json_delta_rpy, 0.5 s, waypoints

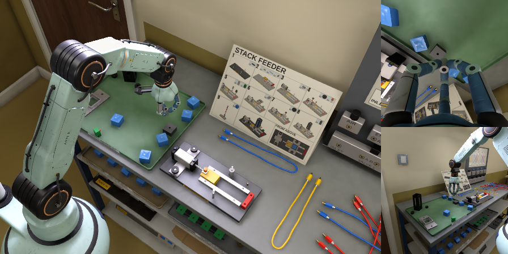R 508 -25 1010, 1 0 -100, 98 19 1, 12, tips 0 -15 146, 12 7 146, -12 7 146. Base. Camera -181 -621 2104, 49 35 -80, 57 -82 -1

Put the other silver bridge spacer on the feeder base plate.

{"arm": {"position": {"x": -87.3, "y": -170.3, "z": 22.4}, "rotation": {"roll": -0.2, "pitch": 0.4, "yaw": -7.6}, "grip": 0.00, "thumb": {"thumb_x": 0.0, "thumb_y": 10.5, "thumb_z": -4.8}, "index": {"index_x": -13.3, "index_y": -8.5, "index_z": -7.6}, "middle": {"middle_x": 11.3, "middle_y": -6.4, "middle_z": -6.7}}}
